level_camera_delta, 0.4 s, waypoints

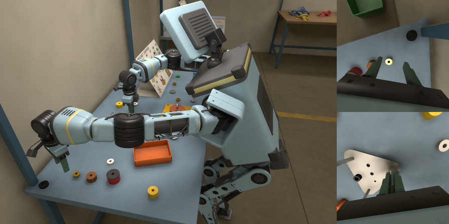R -215 716 1074, 0 100 1, 20 -1 98, 10. L -433 678 641, -1 100 0, -75 0 66, 58. Base. Camera 774, -1 56 83, 100 1 0

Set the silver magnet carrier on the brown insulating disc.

R500496500500497500490 L498500500499502501500 B500500500
